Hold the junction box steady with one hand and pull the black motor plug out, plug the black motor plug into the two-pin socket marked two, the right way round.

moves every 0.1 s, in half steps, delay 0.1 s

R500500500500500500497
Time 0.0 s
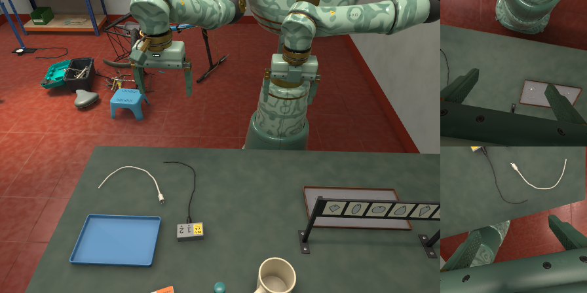C545 R464610409499600499401500511110e506577465 L545625422500600500599500488110e618561426

R495500497501490508500e492504509 L497496497501498502500
R487500492501474521497 L491488492501496504495
R477500480499456536500 L487480485504492507500
R471496465498442549496e501508527 L481474481505488509500
R471490451494432557500e496512537 L480472477506486511500
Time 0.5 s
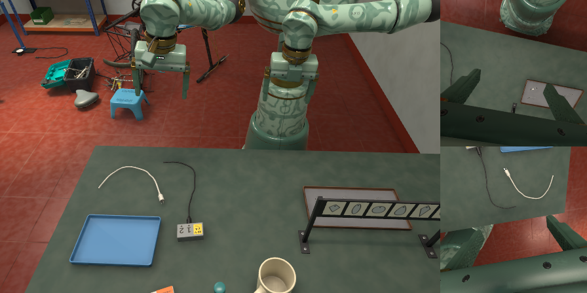C545 R460610406481598497403481488100e505578467 L543623419496600502600504493105e618561425

R472484442491430560497e489512544 L477470476506486511496
R472480436487430561500 L479470475506486511500
R476476434482430561497 L477470476506486511497
R480474435482430561500 L477470476504486511500
R485472442481430561497 L477470476504486511500
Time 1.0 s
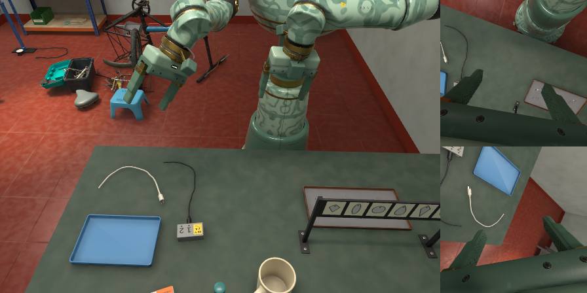C545 R454605390444575464449435444094e501581478 L538615413487599505599513506098e617558423

R489474449481428561500e425502572 L477470476506486511500
R497474454482426559497 L477470476506486511496
R504474461485426556500 L477470476506486511500
R510472467487426555497 L477470474506486511500
R518472471487424555500 L478472473506486511500
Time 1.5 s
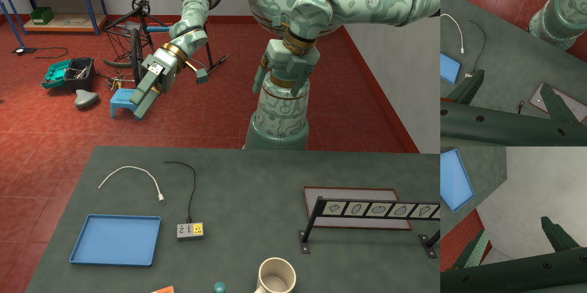C545 R453599378453537420526419448085e483580493 L532607407476597508596522519094e616556421

R525472473489424556496 L478472473506486511495
R528472476492424558500 L477470476504486511500
R530472477494424557497 L477470476504486511500
R531472479494426559500 L477470474506486511500
R530472482494428563497 L477470474506486511495
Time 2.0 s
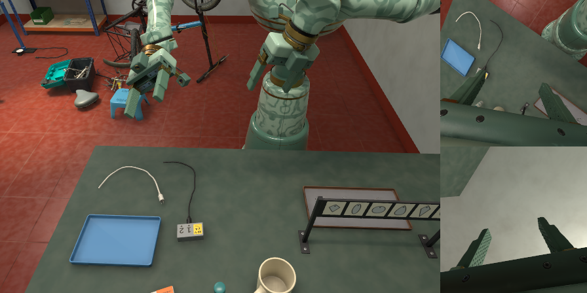C545 R460592371502516401584446492078e458569497 L526600400466594509590530532089e614553419

R526470483494430565500 L477470474506488511500
R523470486494432565497 L477472476506488511500
R519470487493434568500 L477470474504486513500
R516474490493436568497 L478470473504486511496
R515474493494436570500 L478470473506486511500
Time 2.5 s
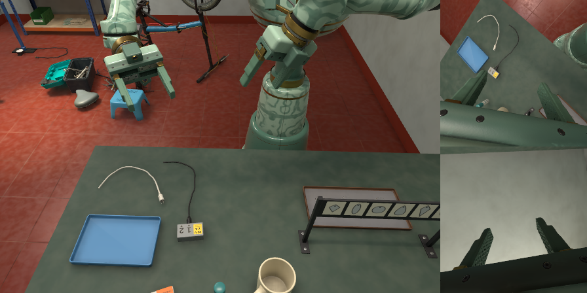C545 R467585367547525415587501549069e441554486 L520592393455589509582537544080e611551417

R514476497495436571497 L477472474506486511500
R513478500495438571500 L475470475504486511500
R514480504497440573497 L477470474504486511495
R515482508499442572500 L477470474506486511500
R514484510498446570496 L477472474506486513500
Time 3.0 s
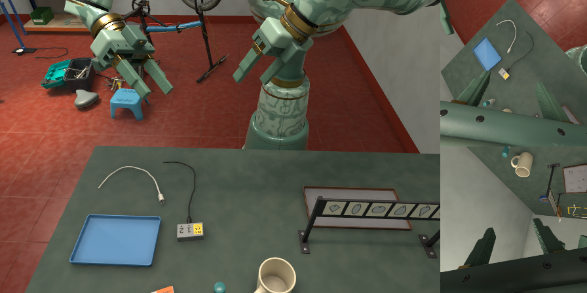C545 R470580367560557444533546583063e435541471 L514585386446584507572541556075e608548416

R512486511500454563500 L477472474506486511500
R510484511500460557497 L477472474504484511496
R508484510500468549500 L475470475504486511500
R507486508498474545497 L475472475506486511497
R506486504498480539500 L475472475506486511500
